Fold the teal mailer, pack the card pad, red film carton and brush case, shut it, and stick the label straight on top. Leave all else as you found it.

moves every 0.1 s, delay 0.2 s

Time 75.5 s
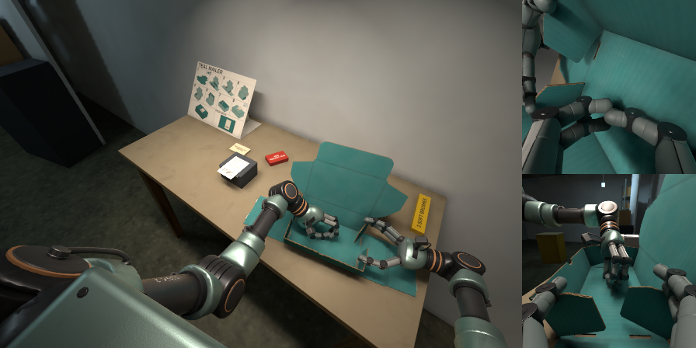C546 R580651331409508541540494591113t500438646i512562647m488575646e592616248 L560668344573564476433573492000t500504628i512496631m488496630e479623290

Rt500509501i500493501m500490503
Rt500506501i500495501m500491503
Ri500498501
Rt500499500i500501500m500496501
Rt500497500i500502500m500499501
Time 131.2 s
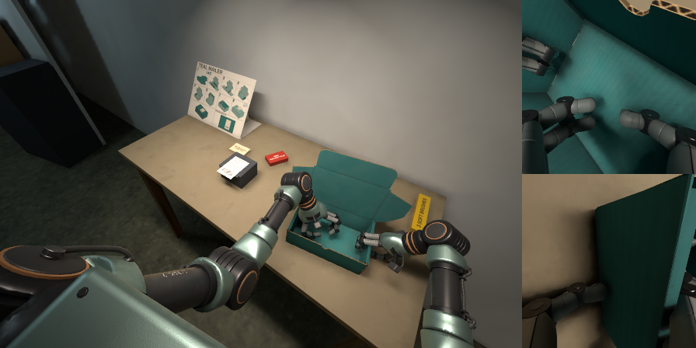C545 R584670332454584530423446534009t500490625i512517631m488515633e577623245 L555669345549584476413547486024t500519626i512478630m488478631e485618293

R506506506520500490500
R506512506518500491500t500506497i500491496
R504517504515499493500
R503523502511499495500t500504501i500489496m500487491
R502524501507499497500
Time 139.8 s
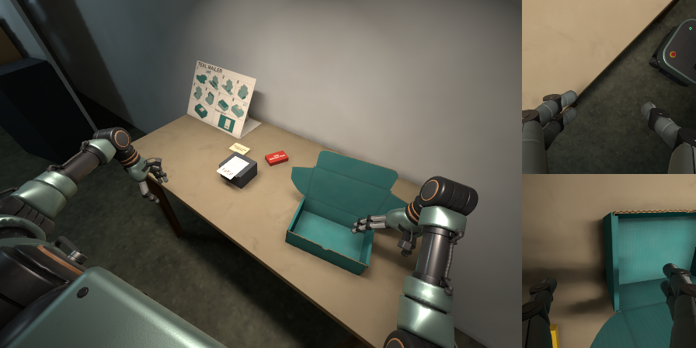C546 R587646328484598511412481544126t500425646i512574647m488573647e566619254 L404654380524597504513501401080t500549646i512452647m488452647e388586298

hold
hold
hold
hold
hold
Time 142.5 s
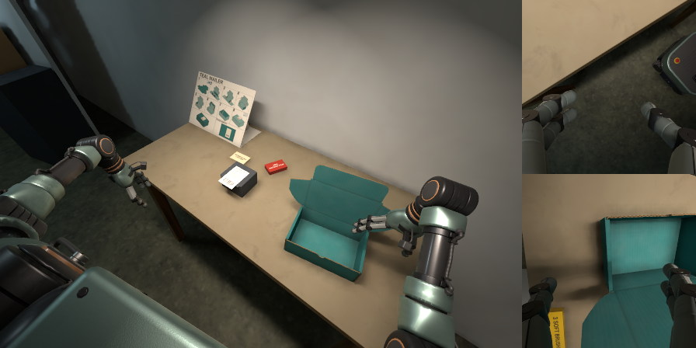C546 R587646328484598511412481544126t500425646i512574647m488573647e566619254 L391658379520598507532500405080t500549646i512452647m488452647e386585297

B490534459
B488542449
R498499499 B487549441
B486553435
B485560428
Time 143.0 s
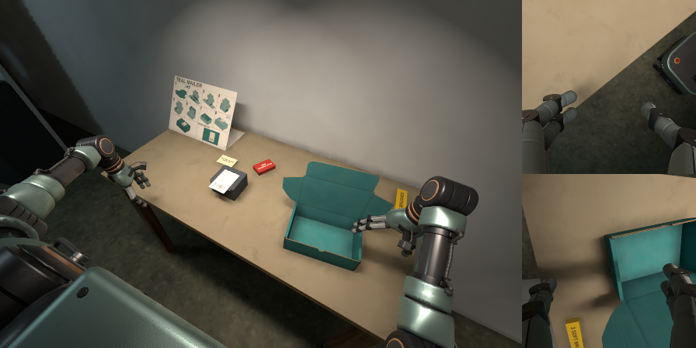C546 R587646328484598511412481544126t500425646i512574647m488573647e567619255 L391658379520598507532500405080t500549646i512452647m488452647e387585295

B485562425
B484566419
B484567417
B484568418
B484567419
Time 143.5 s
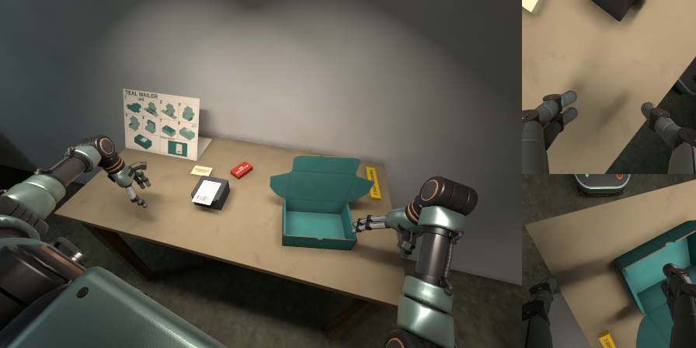C546 R587646328484598511412481544126t500425646i512574647m488573647e569619256 L391658379520598507532500405080t500549646i512452647m488452647e388585294

B484565421
B485560426
B486557429
B487552436
B488547443
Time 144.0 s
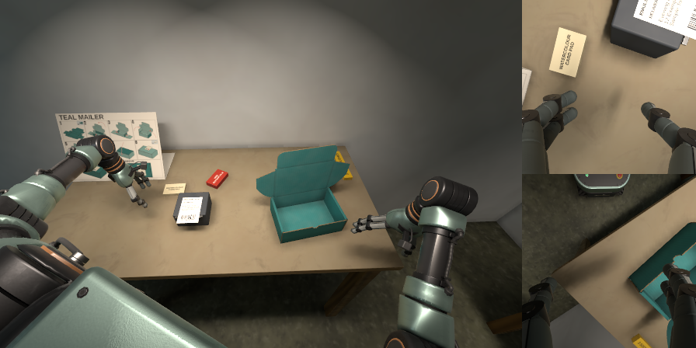C546 R587646328484598511412481544126t500425646i512574647m488573647e569619255 L392659379520598506532500405080t500549646i512452647m488452647e389585294

B489540451
B491532460
B493524470
B495515481
B497507491
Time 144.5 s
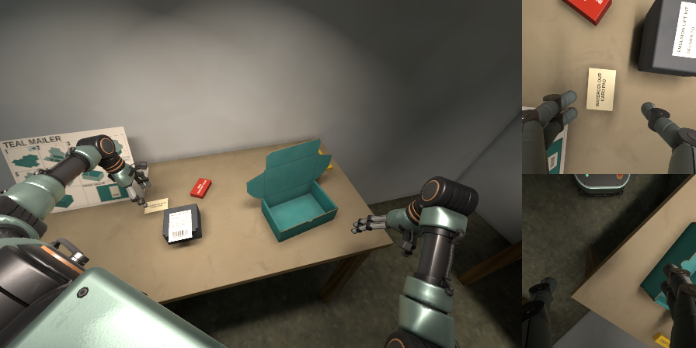C546 R588646327485598511412481544126t500425646i512574647m488573647e569619254 L392659379520598506532500405080t500549646i512452647m488452647e388585296

hold
hold
hold
hold
hold
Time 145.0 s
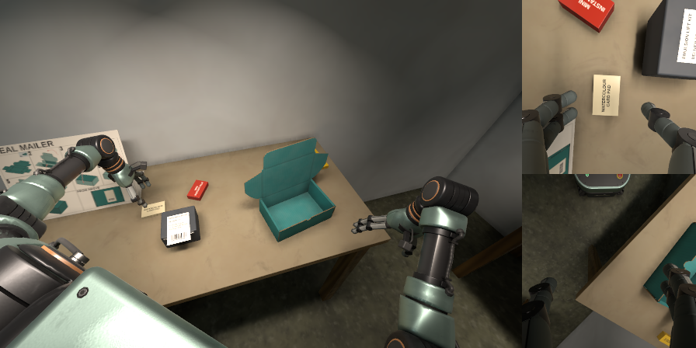C546 R587646328484598511412481544126t500425646i512574647m488573647e566619254 L391658379520598507532500405080t500549646i512452647m488452647e386585297

L498517501
L497534502
L500539501
L501534500
L501529499
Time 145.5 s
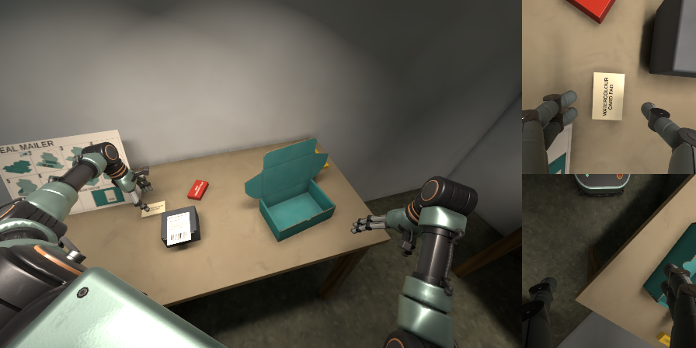C546 R587646328484598511412481544126t500425646i512574647m488573647e566619254 L391668380521598506532499405080t500549646i512452647m488452647e392591299

L500524498
L500516498
L501511498
L500505499
L501500499500500501500
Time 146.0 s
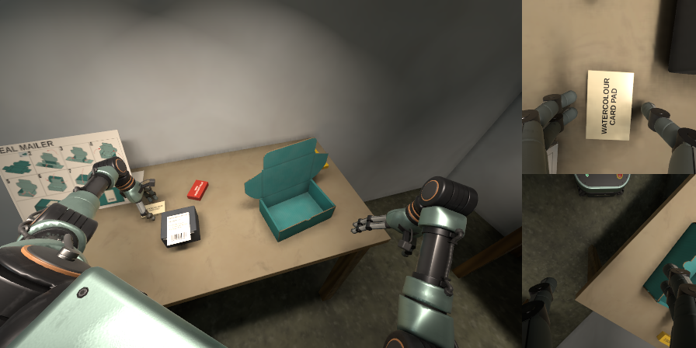C546 R587646327484598511412481544126t500425646i512574647m488573647e566619253 L391682380521598506531500405080t500549646i512452647m488452647e401598304

L501500498
hold
Lt500496500i500504500m500504500
Lt500495500m500505500
Li500505500
Lt500497500i500505500m500505500
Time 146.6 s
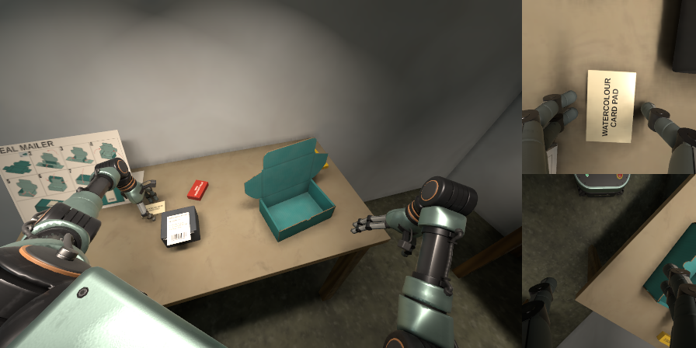C546 R587646328484598511412481544126t500425646i512574647m488573647e566619254 L390682381519598507531500405079t500549646i512453647m488453647e402599305

Li500505500m500505501
Lt500497500i500505500
Lt500496500i500505500m500501501
Lt500496500i500505500
Lt500495500i500505500m500500499
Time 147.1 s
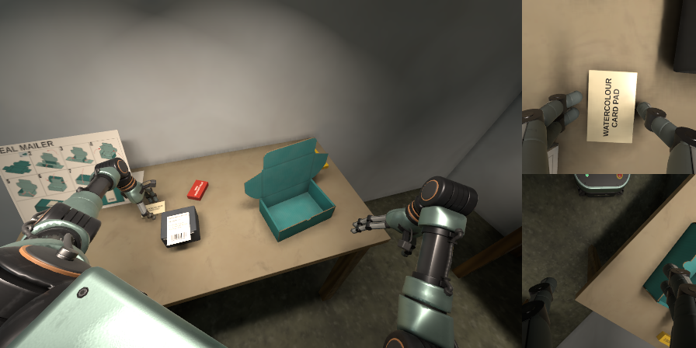C546 R587646328484598511412481544126t500425646i512574647m488573647e566619254 L390682381519598507531501405069t500544646i512460647m488455647e402599305

Lt500495500i500505500m500500499
Lt500495500i500505500
Lt500499500i500501500m500501501
Lt500495499i500504499m500505501
Lt500491498i500508498m500509500
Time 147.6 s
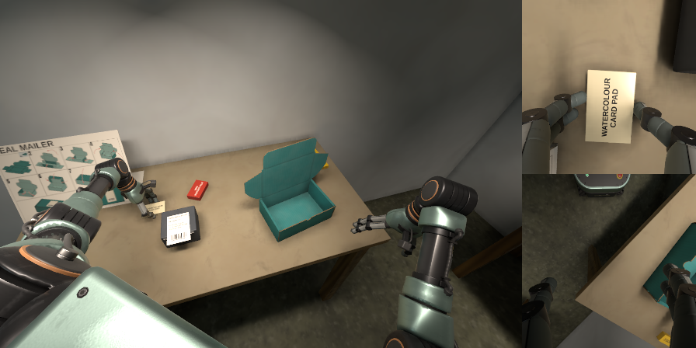C546 R587646328484598511412481544126t500425646i512574647m488573647e566619254 L390683381519598507531500405061t500538646i512465647m488454646e402599304

R503501499 L500498497t500487497i500511498m500512500
R516508498497502498500 L500494497t500489498
R531514496494503496500 L501487498t500487498i500515498
R539517494493504495500 L501478499i500516497m500506499
R538516493494504495500 L501471498
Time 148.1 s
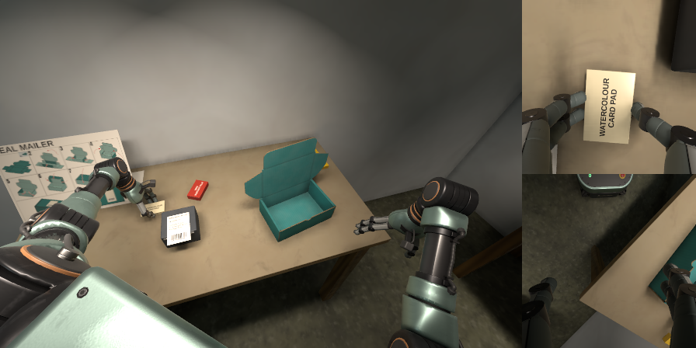C546 R592648327487599508413484546126t500425646i512574647m488574647e568618254 L391681380520598506531500405054t500535645i512465647m488463646e402599304

R524509495 L500465498
R507502497499501499500 L500465498
L500464498
R499499499 L503465499501501499500
L520467506505506498500
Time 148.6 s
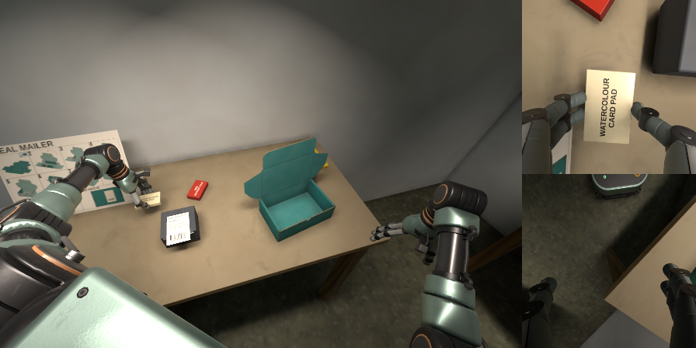C546 R604654326492600501414492551126t500425646i512574647m488574647e576616254 L390666380519598506531500405053t500535645i512465647m488464646e392592300

L538472513509510498500
L548475515511513498500
L550476513512513498500
L551477509511514497500
L550480503510514497500
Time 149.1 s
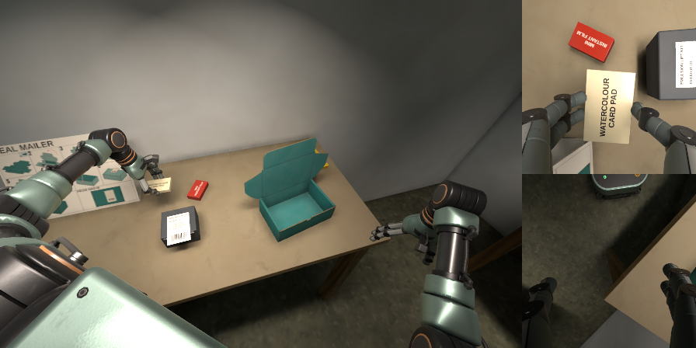C546 R604654326492600501414492551126t500425646i512574647m488574647e576616254 L406651386523596516517512402053t500535645i512465647m488464646e387585298

L551481496509514497500
L551484489508513497500
L553486483507514497500
L551489479506514497500
L549491474505513497500
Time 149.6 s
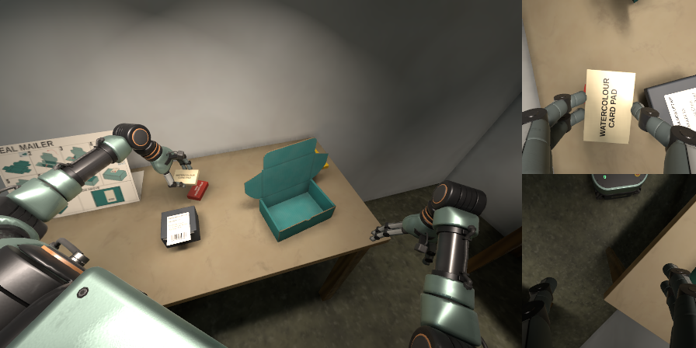C546 R604654326492600501414493551126t500425646i512574647m488574647e576616254 L434642386533591525493528404053t500535645i512465647m488464646e387585297

L547493470504512497500
L544495466503512497500
L543496463503512496500
L539499461502511496500
L538500459501510496500
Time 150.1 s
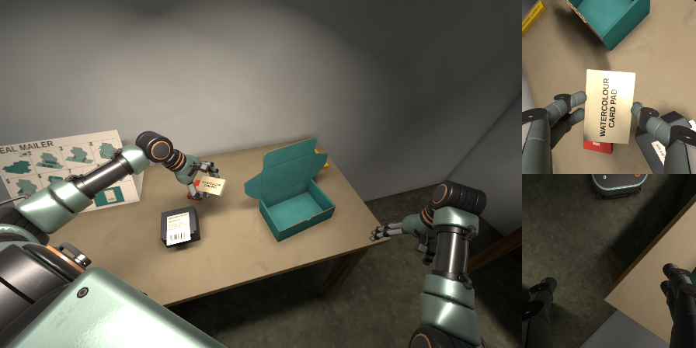C546 R604654326492600501414493551126t500425646i512574647m488574647e576616254 L459639372543588523473537411053t500535645i512465647m488464646e387589294

L536501458500508496500
L535503456499507496500
L535504455498504495500
L536505457497500493500
L539507465494493490500
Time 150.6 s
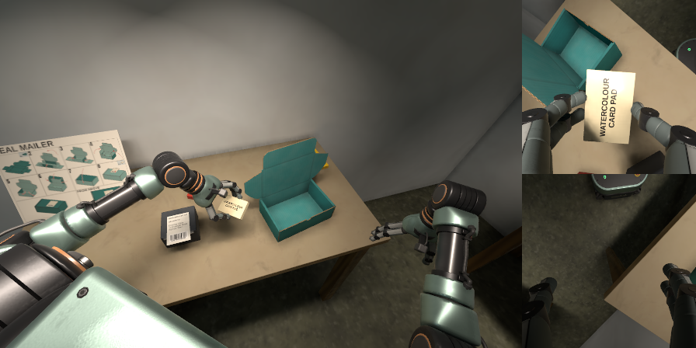C546 R604654326492600501414493551126t500425646i512574647m488574647e576616255 L479640350552584517462540416053t500535645i512465647m488464646e390598288

L542508477491486488500
L544510499489480488500
L544511519487476489500
L543512532486476491500
L540512537487479494500
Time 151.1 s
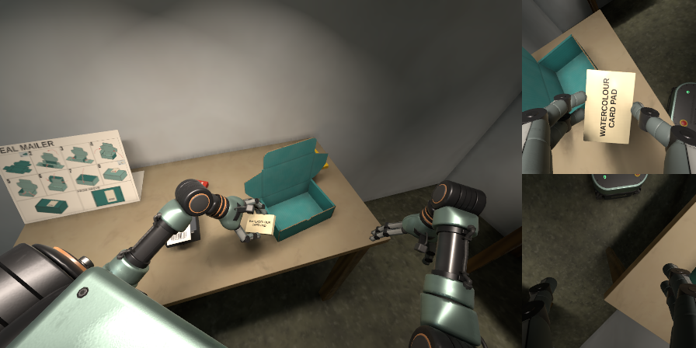C546 R604654326492600502414492551126t500425646i512574647m488574647e576616255 L501645341563575519490532406053t500535645i512465647m488464646e412624272

L538512539487481498500
L536513539487483503500
L535514538486484510500
L534515536485485517500
L524510529485487523500
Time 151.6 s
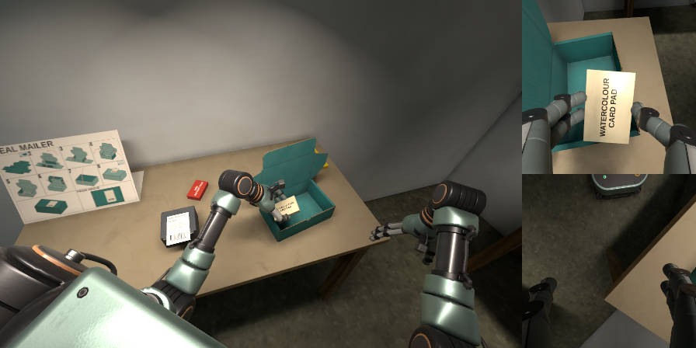C546 R603654326492600501414492551126t500425646i512574647m488574647e576616255 L521652361558578522526508404053t500535645i512465647m488464646e450631278

L512505522486488528500
L502501513490491523500
L498498505496496512500
hold
hold
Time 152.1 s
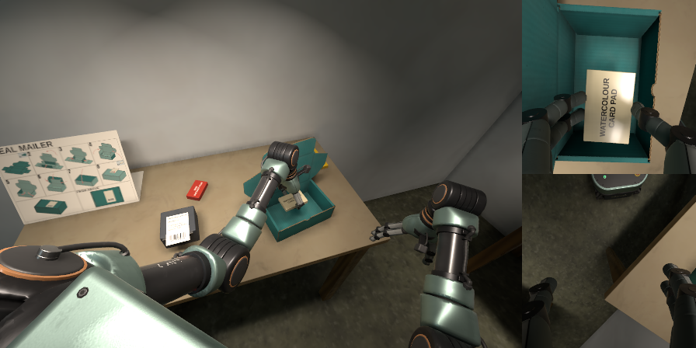C546 R603654325492600501414492551126t500425646i512574647m488574647e575616254 L529657373520598509545499411053t500535645i512465647m488464646e479617297

hold
hold
hold
R501499500 L499500500
R500498500 L499500500
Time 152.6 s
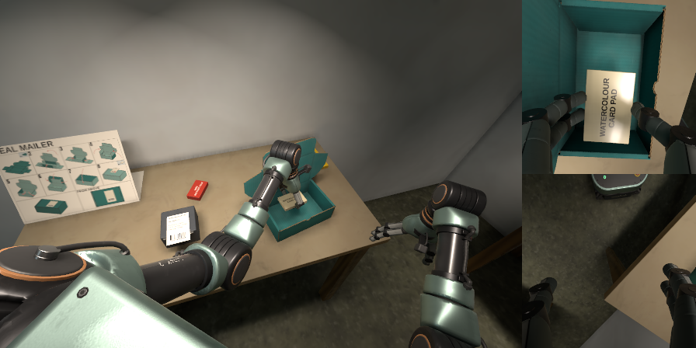C546 R603654326492600501414492551126t500425646i512574647m488574647e576616254 L528657373519598509545500411053t500535645i512465647m488464646e480616299

hold
hold
hold
L500512499
L500526499
L499533499
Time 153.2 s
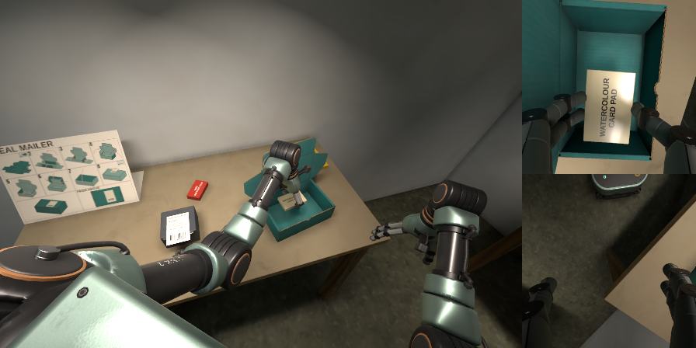C546 R604654326492600501414492551126t500425646i512574647m488574647e576616255 L528657374519598510545500411053t500535645i512465647m488464646e480616299

L499532499
L499528499
L499524499
L500519499
L500517499
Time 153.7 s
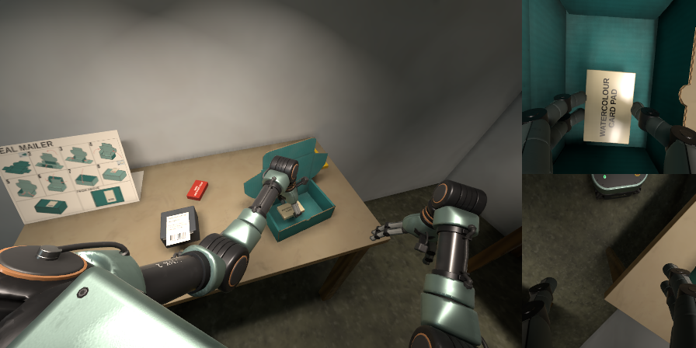C546 R603654326492600501414492551126t500425646i512574647m488574647e576616255 L528673374519598509545500411053t500535645i512465647m488464646e479617298

L500513499
L499508499
L499503499
hold
hold
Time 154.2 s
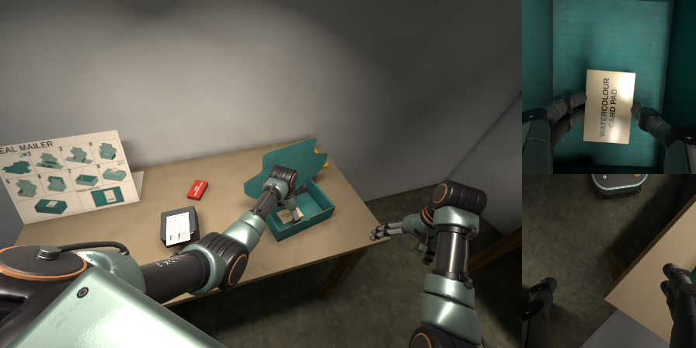C546 R603654326492600501414492551126t500425646i512574647m488574647e576616255 L529682374519598510545500411053t500535645i512465647m488464646e478616299

hold
Lt500490498i500512498m500502500
Lt500497499i500504499m500501500
Lt500501500i500499500m500499500
Lt500502500i500498500m500498500
Lt500503500i500496500m500496500
Lt500504500i500495500m500494500
Lt500509500i500491500m500488501
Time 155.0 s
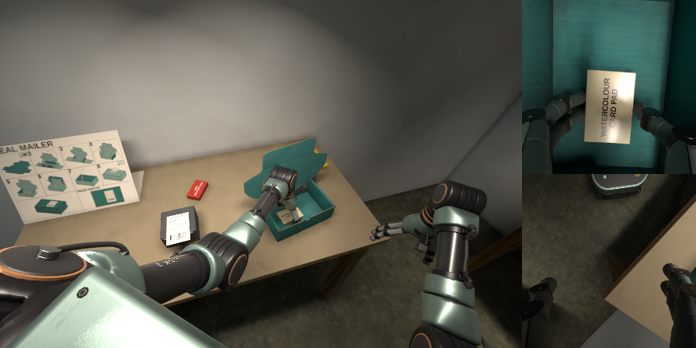C546 R603654326492600501414492551126t500425646i512574647m488574647e576616255 L529682374519598510545501411057t500538645i512464647m488464645e478616299

Lt500507500i500493500m500486501
Lm500486502
Lm500489501
Lm500491501
hold
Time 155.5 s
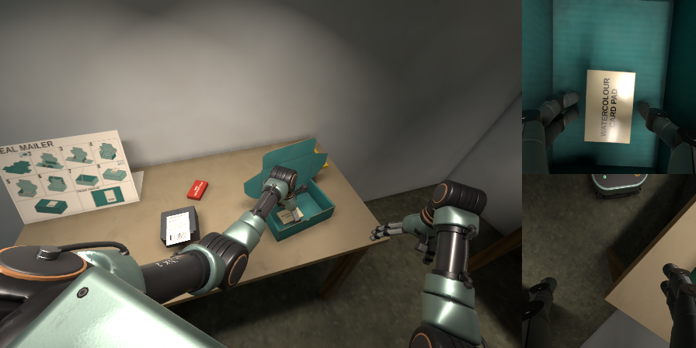C546 R604654326492600502414492551126t500425646i512574647m488574647e576616255 L529682374519598510545501411074t500546645i512456647m488453646e478616299

L499499499m500495500
L499492499
L499481499m500499500
L499467499m500505500
L499459499m500507500
L500454499m500507500
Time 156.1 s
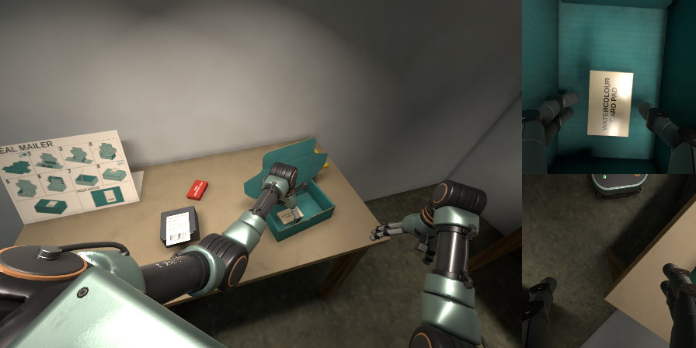C546 R604654326492600501414492551126t500425646i512574647m488574647e576615254 L528677374519598510545500411077t500546645i512455647m488447647e478617298

L502454499
L508452500499500499500
L514451501499499497500
L519448502500499496500
L521448503500499496500
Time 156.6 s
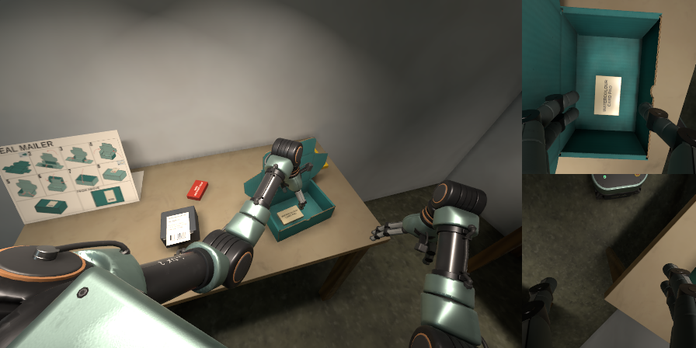C546 R604654326492600501414492551126t500425646i512574647m488574647e576616255 L531653374520598509545499411074t500546645i512455647m488454647e481615299

L520447504501498496500
L515447505501497495500
L511444508502496494500
L506447511503495494500
L500448516503494493500
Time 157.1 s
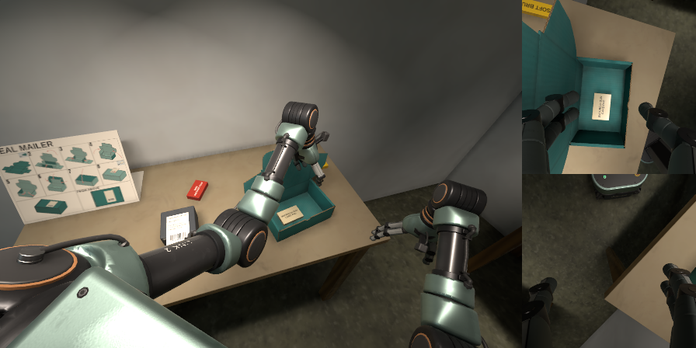C546 R603654326492600501414492551126t500425646i512574647m488574647e576616255 L541625377528595512548497413074t500546645i512455647m488454647e488605306

L494450520503493491500
L486453526503490490500
L479461530503488489500
R499499499 L470476533502486490500
L462492534500485490500
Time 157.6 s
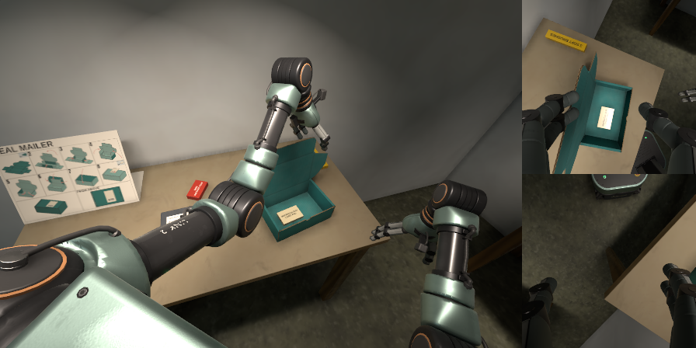C546 R603654326492600501414492551126t500425646i512574647m488574647e576616255 L538599388539589522560493420074t500546645i512455647m488454647e487594317

L457509529498487492500
L455522524497488495500
L457530518497489497500
L459535514496490499500
L459537510496491500500
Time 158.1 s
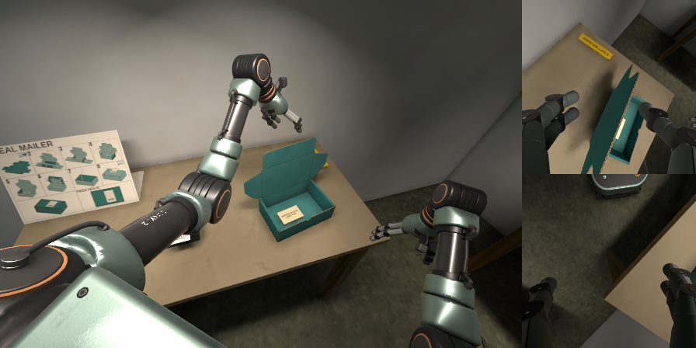C546 R604654326492600501414492551126t500425646i512574647m488574647e576616254 L518601404544584530576483437074t500546645i512455647m488454647e469595324

L460536507497492501500
L459536505497492502500
L459535504498493502500
L457536502498493503500
L457535501498493503500
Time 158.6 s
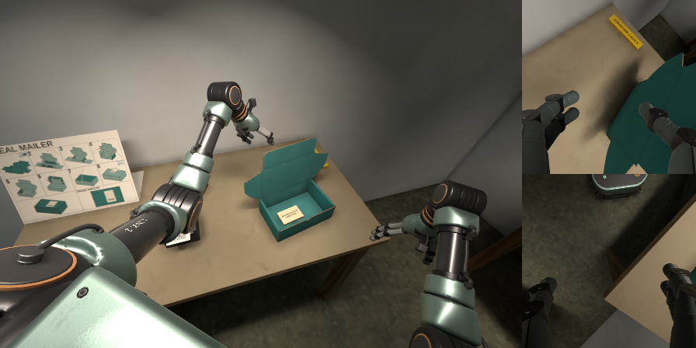C546 R604654326492600501414492551126t500425646i512574647m488574647e576616254 L497620409539587531585480451074t500546645i512455647m488454647e452602322

L457532500498493504500
L455531499499493504500
L454530497499493505500
L454528496500494505500
L452527496500494505500
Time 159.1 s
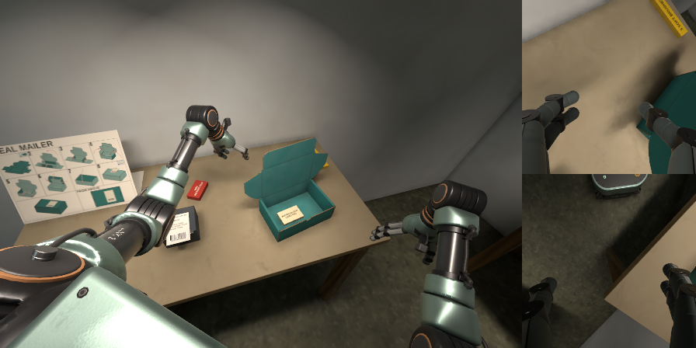C546 R604654326492600501414492551126t500425646i512574647m488574647e576616254 L473639410529590533591484463074t500546645i512455647m488454647e437607317

L452524495500494505500
L451522494500495506500
L449521494501495507500
L448518493501495507500
L453515493501495506500
